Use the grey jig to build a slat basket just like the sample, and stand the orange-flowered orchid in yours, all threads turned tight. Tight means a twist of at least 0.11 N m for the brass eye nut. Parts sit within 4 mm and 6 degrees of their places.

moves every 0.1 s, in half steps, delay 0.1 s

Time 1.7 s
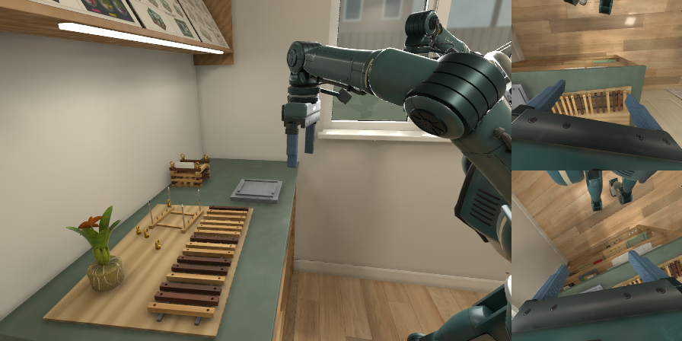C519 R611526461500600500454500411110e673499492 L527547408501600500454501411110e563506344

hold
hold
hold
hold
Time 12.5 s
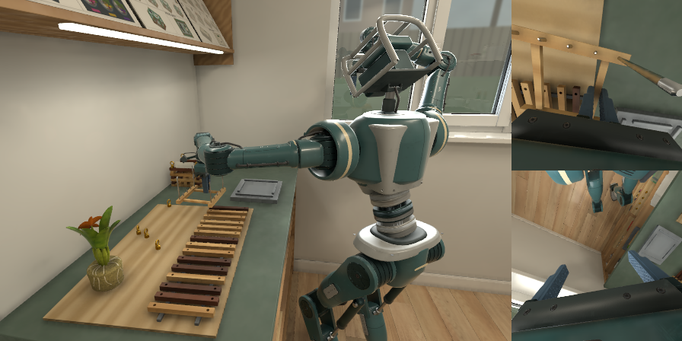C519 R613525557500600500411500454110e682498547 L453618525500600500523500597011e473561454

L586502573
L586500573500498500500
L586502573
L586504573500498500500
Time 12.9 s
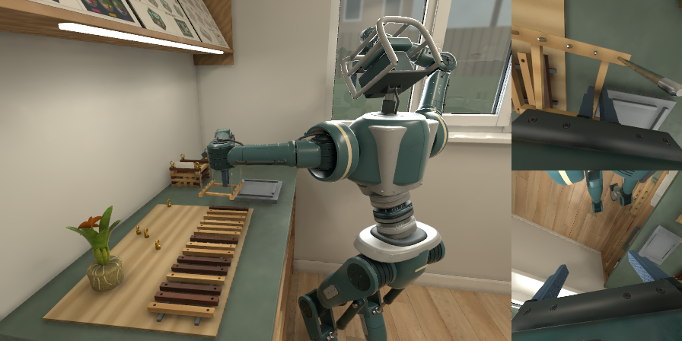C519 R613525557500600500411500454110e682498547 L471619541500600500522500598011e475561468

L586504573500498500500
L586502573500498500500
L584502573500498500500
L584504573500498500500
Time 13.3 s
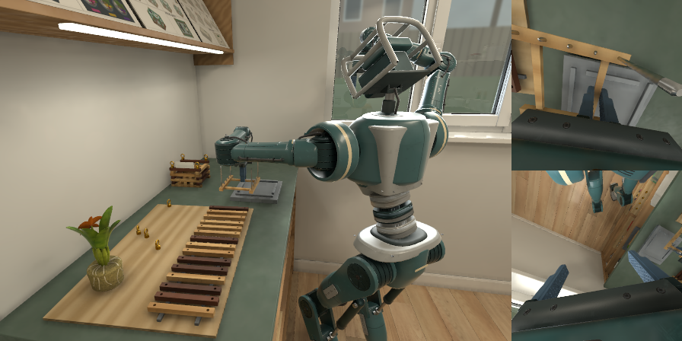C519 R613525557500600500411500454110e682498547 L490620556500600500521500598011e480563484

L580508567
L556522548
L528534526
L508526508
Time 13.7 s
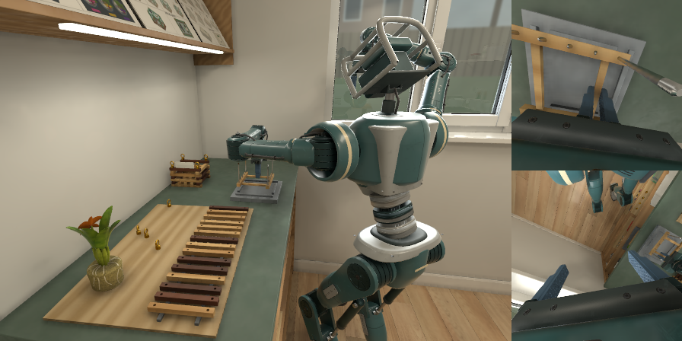C519 R614525557500600500411500454110e682498547 L504623568500600499520501598011e487565496

hold
L500498500
L500498500
hold
L496500504504498502500
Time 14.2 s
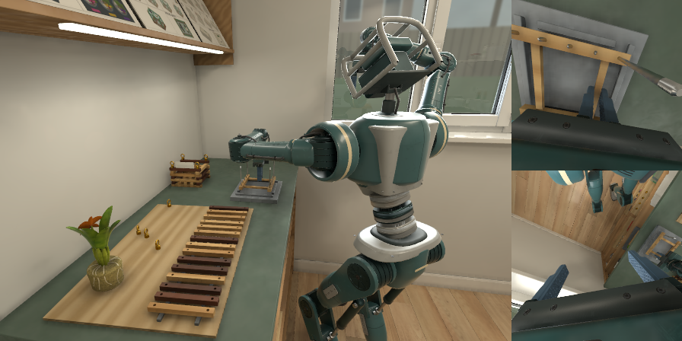C519 R613525557500600500411500454110e682498547 L504626569500600500520500598011e487566496

L492500510508496504500
L494502508508496504500
L498504502506498504500
L500506500504500502500
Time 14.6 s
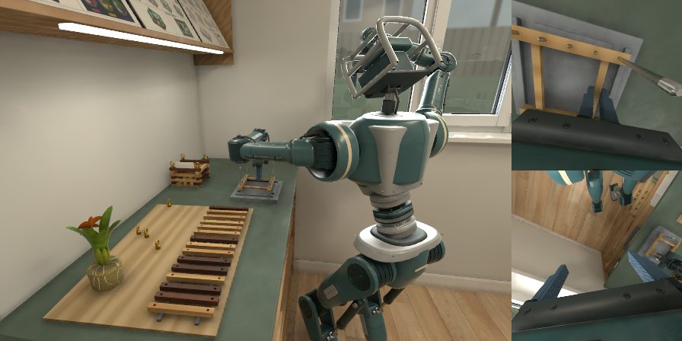C519 R613525557500600500411500454110e682498547 L503626570498600504518496598011e486566495

L500506500504500500500
L502504498
L504500498
L506500500
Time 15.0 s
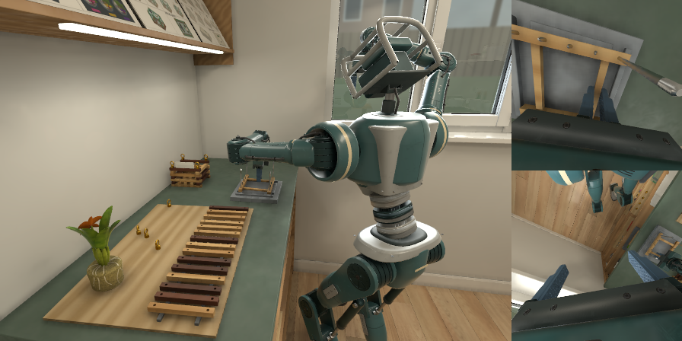C519 R613525557500600500411500454110e682498547 L504627570497600507518494598011e486567494

L504502500
L504504500498500496500
L502504498498500494500
L500504496498500494500
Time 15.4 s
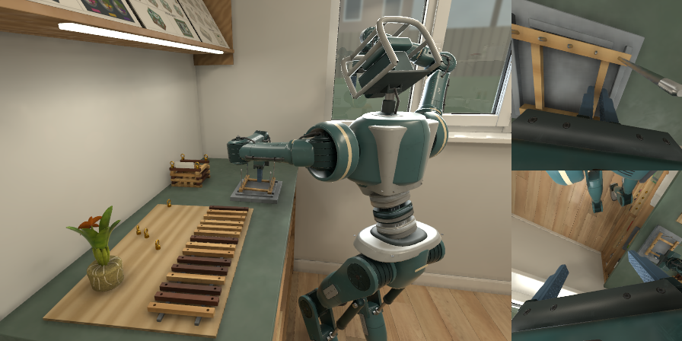C519 R613525557500600500411500454110e682498547 L504628570499600506518494598011e486567494

hold
L498504496498500498500
L498504496498500498500
L498506496496500498500
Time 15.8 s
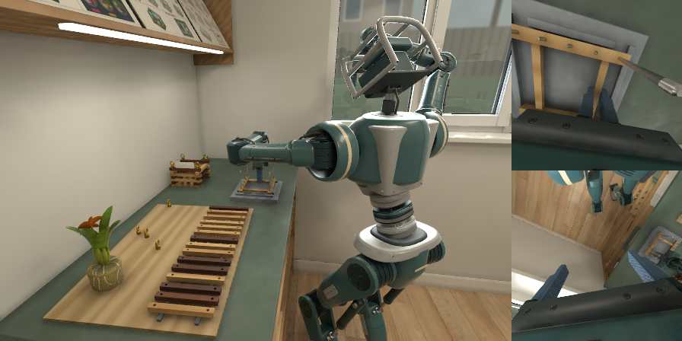C519 R613525557500600500411500454110e682498547 L504629569501600505519495598011e486568494

L498508498494500500500
L500510500492500502500
L500510500492500502500
L500508500
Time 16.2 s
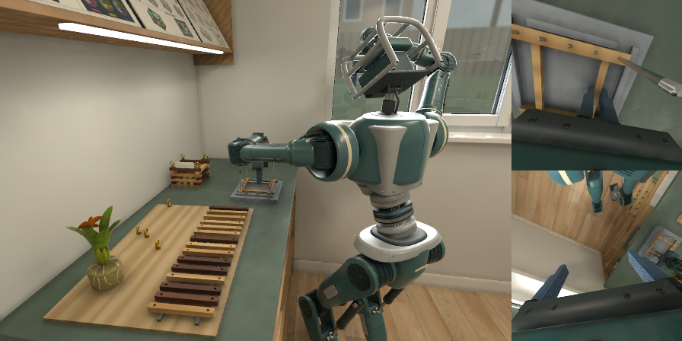C519 R613525557500600500411500454110e682498547 L504630569501600501519499598011e487568496

L500506502496500500500
hold
hold
hold
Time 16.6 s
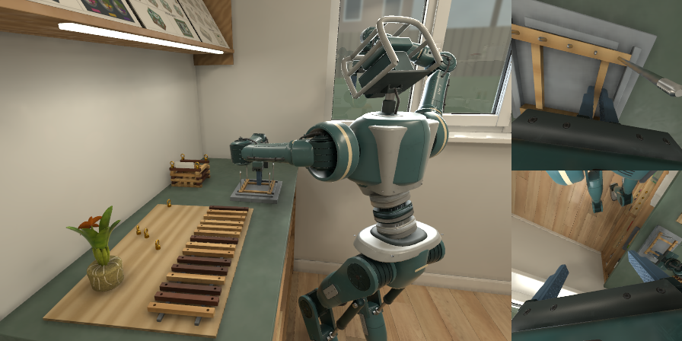C519 R613525557500600500411500454110e682498547 L504631569501600499519501598011e488569497

L500502500500500500513
hold
hold
hold
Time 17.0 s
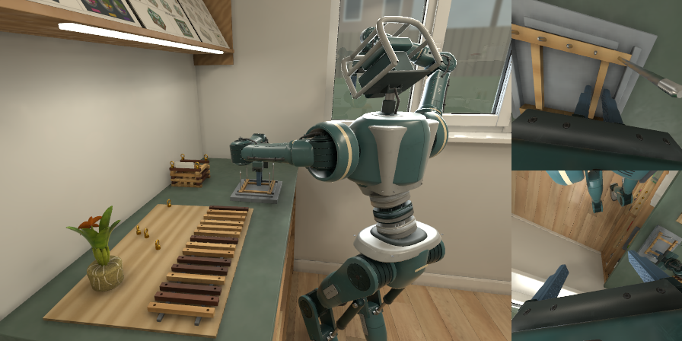C519 R613525557500600500411500454110e682498547 L504631569501600499519501598024e488569497

L500490500
L502470500
L500438500
L500410500
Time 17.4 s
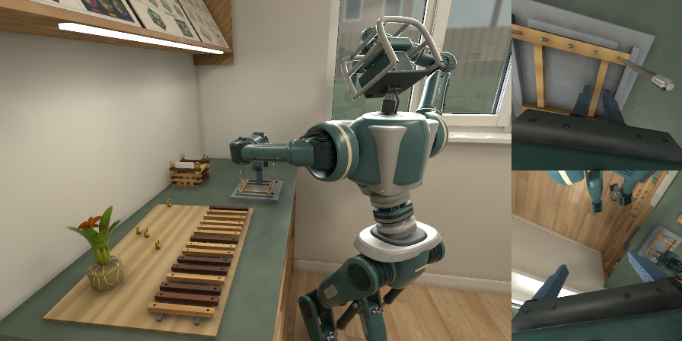C519 R613525557500600500411500454110e682498547 L504627569501600499519501598024e487566497

L498394498
L498390494
L486412470
L468452434500498500500e462476436
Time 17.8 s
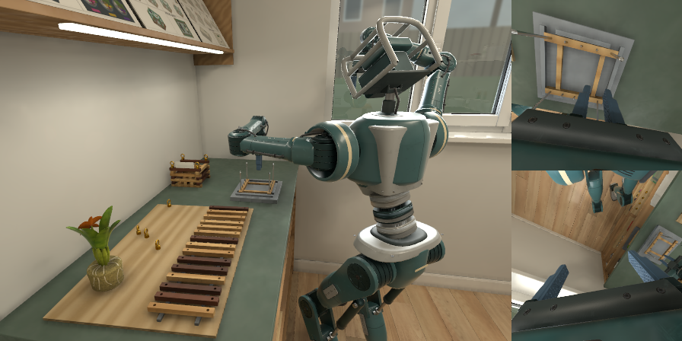C519 R613525557500600500411500454110e682498547 L503605569501600499519501598024e486557495

L451486406e451490408
L447500398500496500500
L447504398
L449502400500498500500
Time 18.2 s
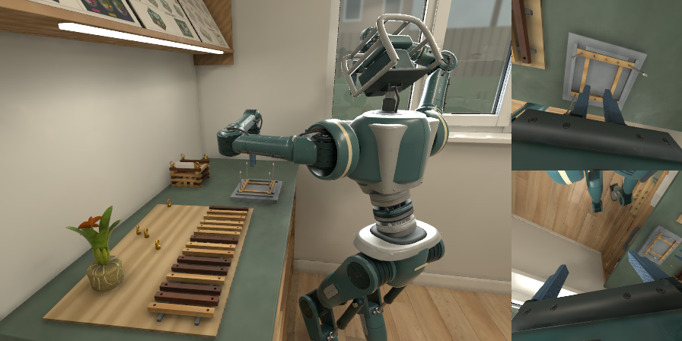C519 R613525557500600500411500454110e682498547 L494602550501600500517500599024e476556474

L449506398500498500500
L449516400
L451532404498498500500
L455550410498498500500
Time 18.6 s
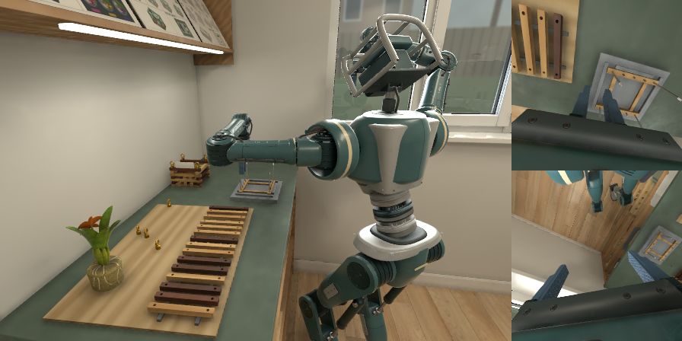C519 R613525557500600500411500454110e682498547 L483604529500600500516500599024e473557452

L457562418500498500500
L459572424500498500500
L468566436
L476552452
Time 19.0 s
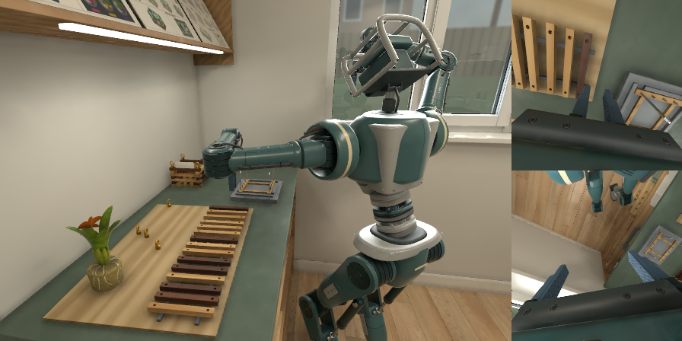C519 R613525557500600500411500454110e682498547 L474617511500600500514500599024e475559435

L486532472
L494514488
hold
hold
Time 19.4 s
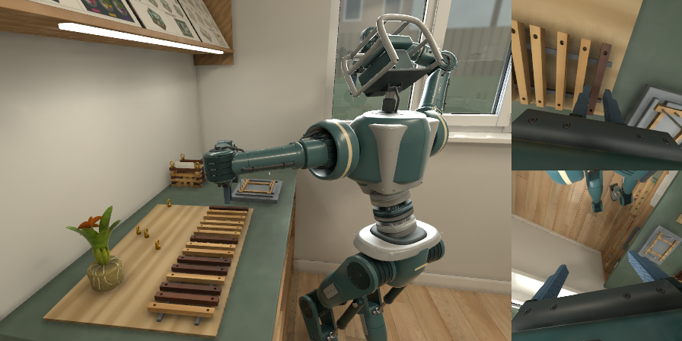C519 R613525557500600500411500454110e682498547 L472623506500600500514500599024e476559432

L500518502500498500500
L500536502500496500500
L500546502
L500540502
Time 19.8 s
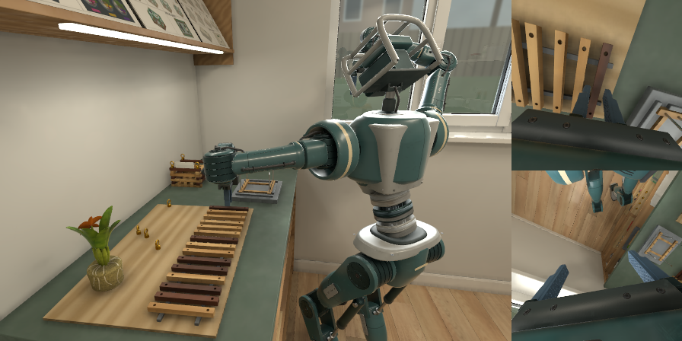C519 R613525557500600500411500454110e682498547 L472628506500600500512500599024e476560433

L500524500
hold
hold
L500498500500500500476
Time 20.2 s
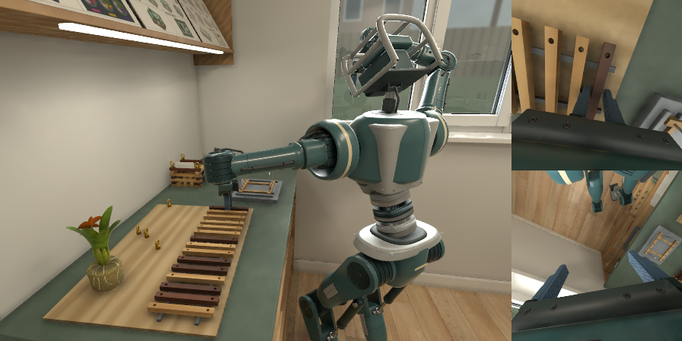C519 R613525557500600500411500454110e682498547 L472632507500600500512500599024e476561433

hold
L500500500
hold
L500496500
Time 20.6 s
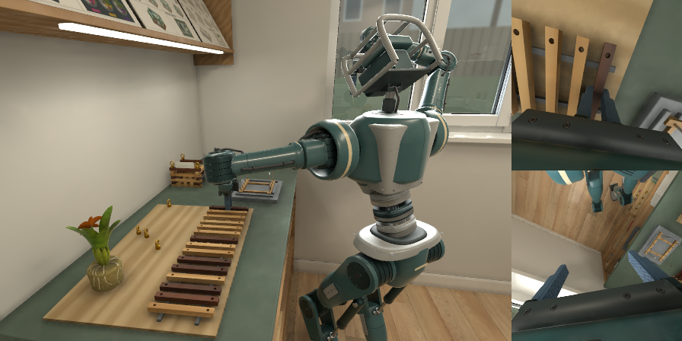C519 R613525557500600500411500454110e682498547 L472632507500600500512500599015e476561433

L500478500
L502454500
L514426504
L530404510
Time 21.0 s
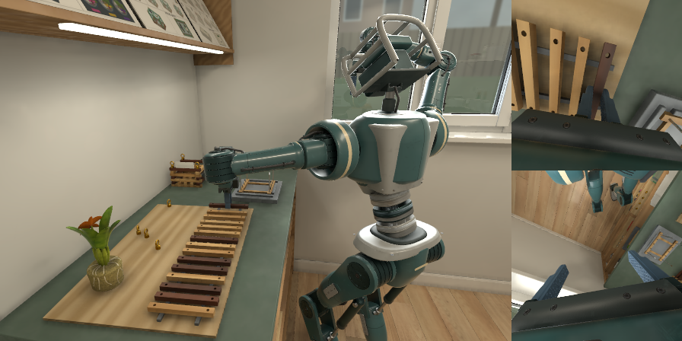C519 R613525557500600500411500454110e682498547 L472626507500600500512500599015e476560432

L546400520500502500500
L558410532e490486536
L562428552500504500500e486486564
Re502500500 L564448572500504500500e487488588
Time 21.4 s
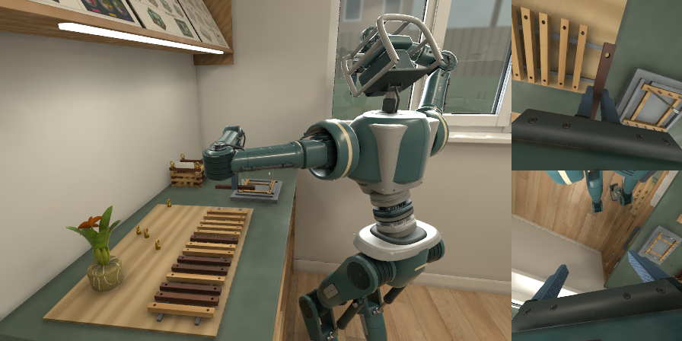C519 R613525557500600500411500454110e682497547 L482606512500600500513500599015e474557439

L561472588498506500500e489496604
L555490592500506500500e497498608
L543500580500504500500e503500588
L528502556e504500562
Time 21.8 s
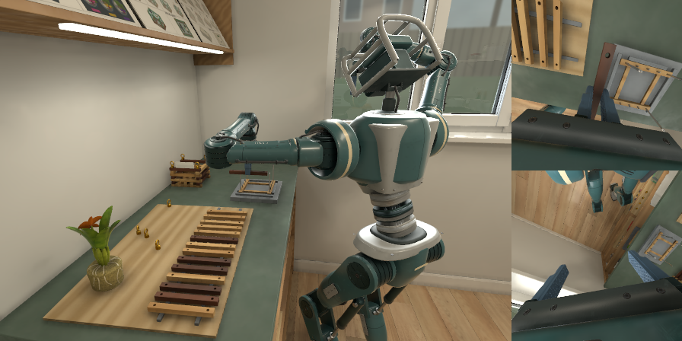C519 R613525557500600500411500454110e682497547 L495601530500600499517501598015e474556461

L514502530502502500500e504500530
hold
hold
hold
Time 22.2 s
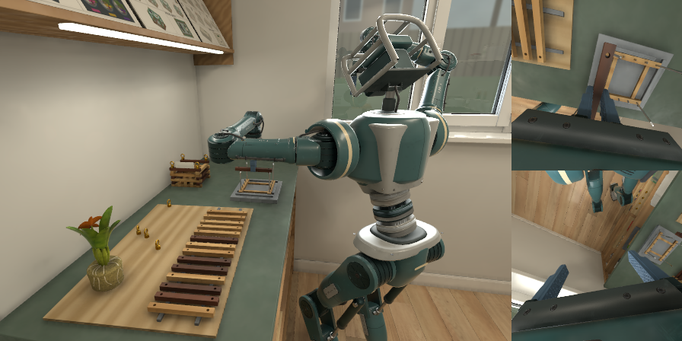C519 R613525557500600500411500454110e682497547 L497601535500600500518500598015e474556465

L504500516498500498500
L506500532
L506504532
L504506522498500500500
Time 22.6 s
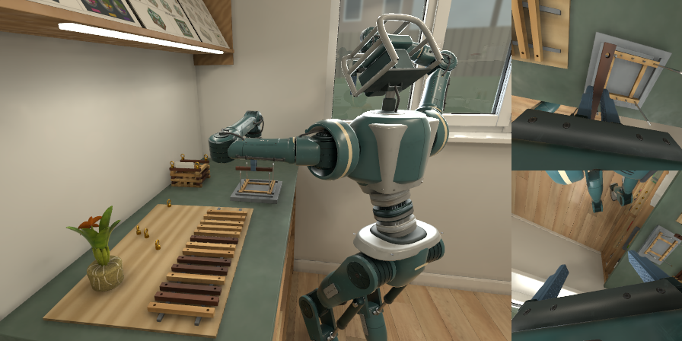C519 R613525557500600500411500454110e682497547 L498601539501600499518501598015e475556470

L502508510496500498500
L500510504496500496500
L500512500496500496500
L498514500496500498500
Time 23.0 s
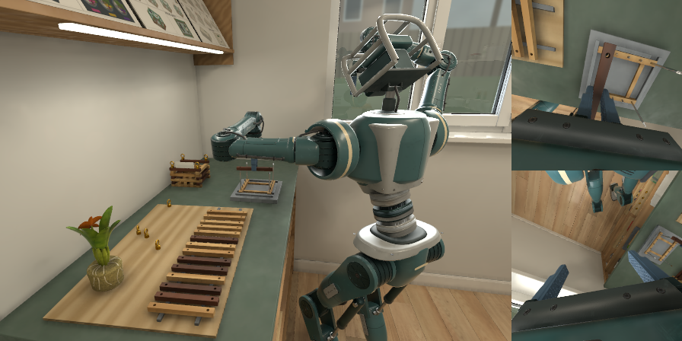C519 R613525557500600500411500454110e682497547 L498603542503600497518503598015e476557472

L498512502
L500512502
L500512500
L500512500
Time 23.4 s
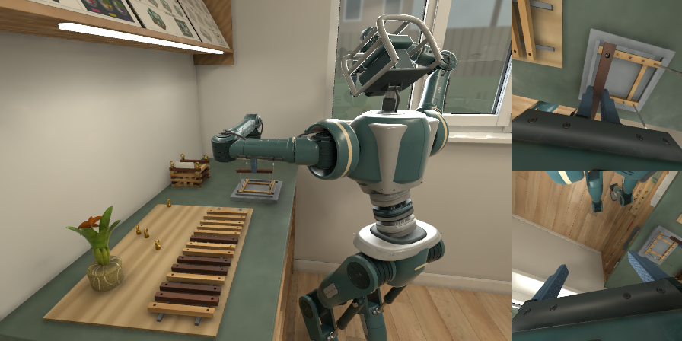C519 R613525557500600500411500454110e682497547 L498606542503600495519504598015e476558473

hold
L500504500
hold
L500500500
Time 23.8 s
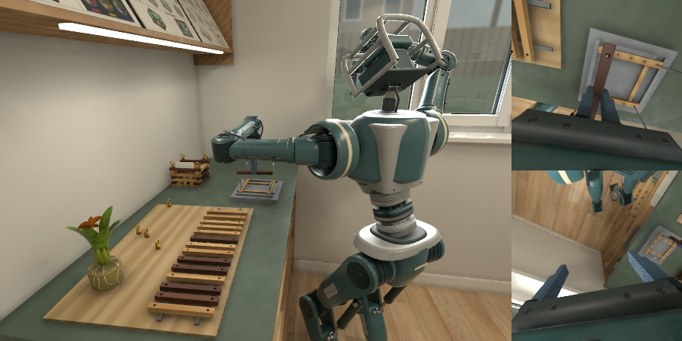C519 R613525557500600500411500454110e682497547 L498607542503600495519504598015e476558472

L500500500
L500506500504500502500
L500518498506500504500
L500542498506500504500
L500564500
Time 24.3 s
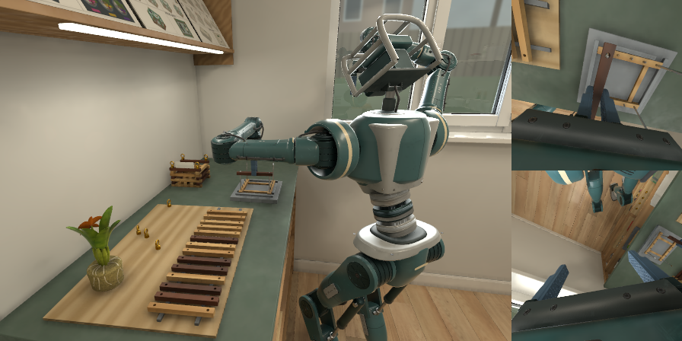C519 R613525557500600500411500454110e682497547 L498610541501600498518502598015e475560471

L500572500502500502500
L500568500
L502552500
L500534500502500500510
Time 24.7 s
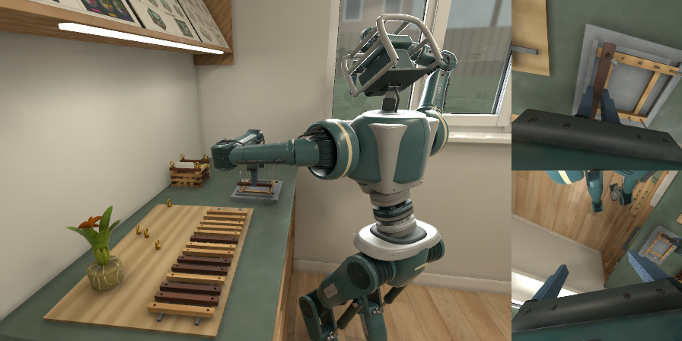C519 R613525557500600500411500454110e682497547 L498624541500600499518501598015e476565470

L500516500502500500509
hold
hold
hold
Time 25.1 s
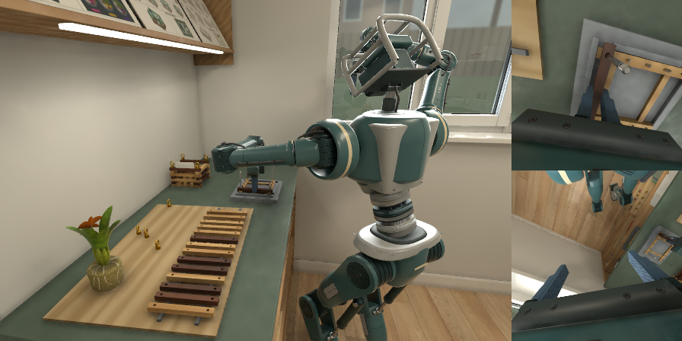C519 R613525557500600500411500454110e682497547 L498627541500600500518500598016e476566470

hold
L500496500
L500478500
L500454500
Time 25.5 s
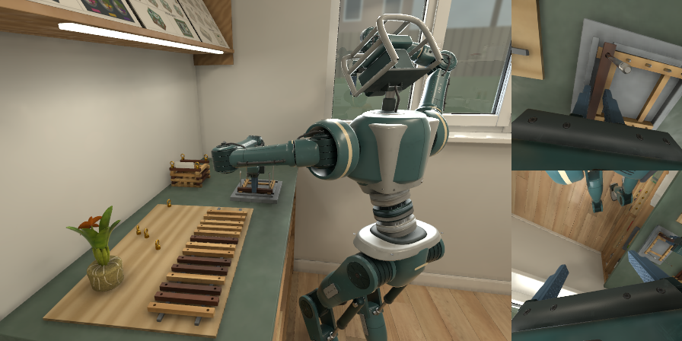C519 R613525557500600500411500454110e682497547 L498627541500600500518500598024e476566470

L500424500e496464500
L498404498
L490404484
L480418466
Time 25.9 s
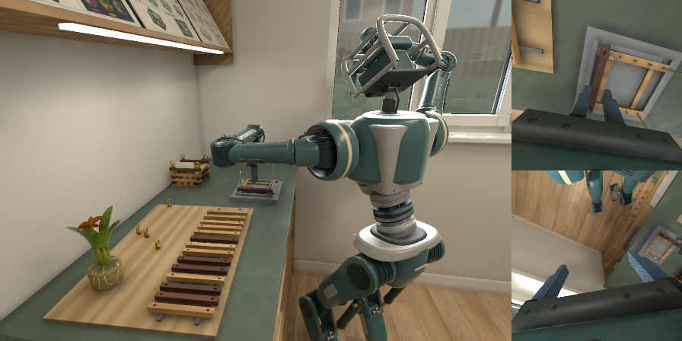C519 R613525557500600500411500454110e682498547 L498610541500600500518500598024e475558469

L462456438498498500500
L447492416498496500500
L443520406500496500500
L443536408500496500500
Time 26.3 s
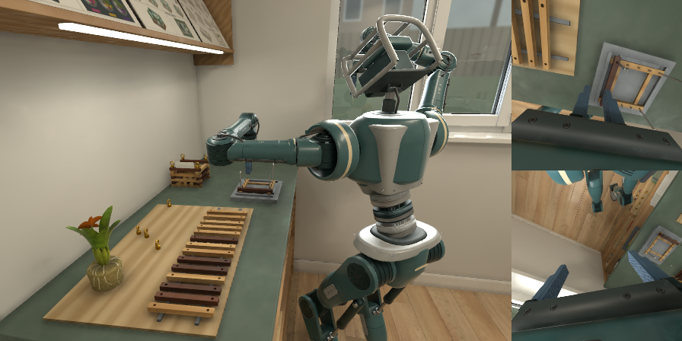C519 R613525557500600500411500454110e682498547 L489603527500600500517500599024e473557451

L445550414500496500500
L449558418
L451562422498496500500
L454562426
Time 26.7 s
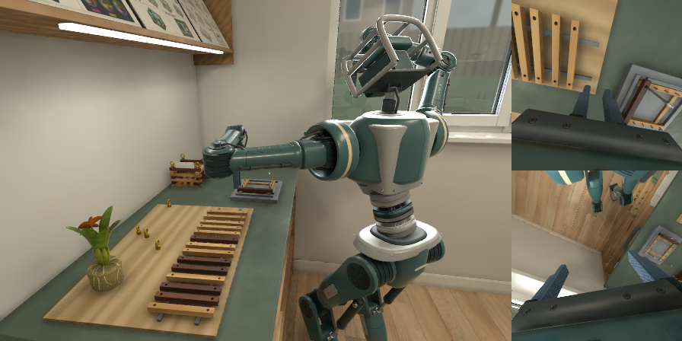C519 R613525557500600500411500454110e682498547 L478613509500600500514500599024e476558432

L464550440500498500500
L474536458
L488518480500498500500
L496506494
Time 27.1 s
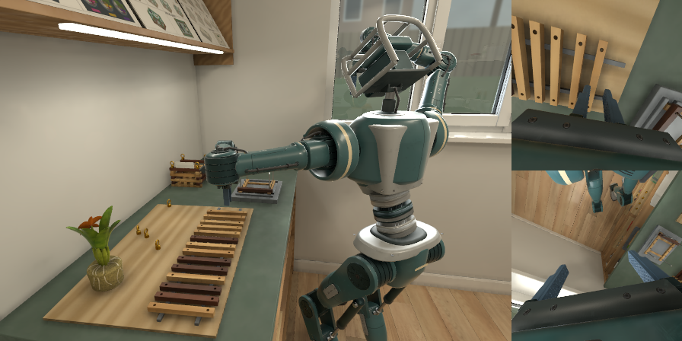C519 R613525557500600500411500454110e682498547 L471623498500600500513500599024e479558424

hold
hold
L500518500500502500500
L500538500
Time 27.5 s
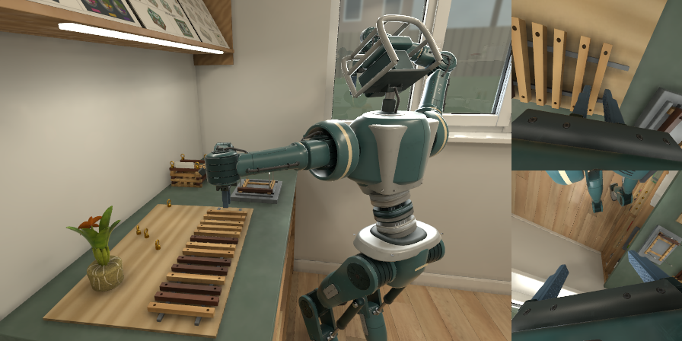C519 R613525557500600500411500454110e682498547 L471624498500600500512500599024e479558424

L500546500
L500538500
L500522500
L500508500
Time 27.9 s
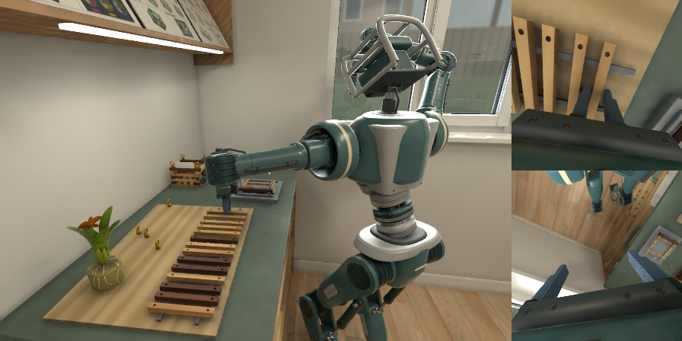C519 R613525557500600500411500454110e682498547 L471632498500600500513500599024e479559425

hold
L500500500500500500476
hold
hold
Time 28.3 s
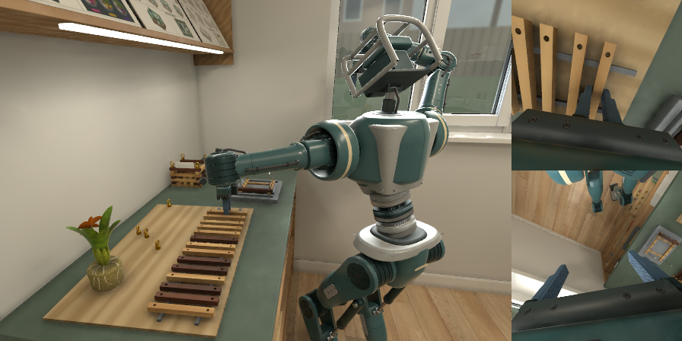C519 R613525557500600500411500454110e682498547 L471632498500600500513500599016e479559425

hold
L500496500
L500480500
L500458502
